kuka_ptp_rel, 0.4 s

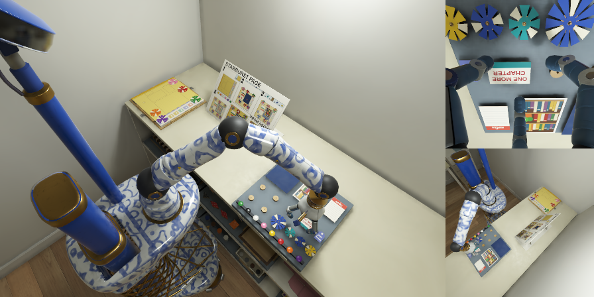R joints 29 48 -34 79 28 61 -126, 418 -418 67, -1 0 -100, 51 86 0, 75, tips 0 -46 146, 40 23 146, -39 23 146. Torso joints 488. Base. Camera -62 -473 983, 42 45 -79, 73 -69 0

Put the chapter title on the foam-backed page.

PTP_REL {A1 0.34, A2 0.30, A3 0.11, A4 -0.46, A5 0.10, A6 0.23, A7 -0.13}
GRIP(75.9)
SET_base({forward 0.0, left -20.4, turn_left 0.10})
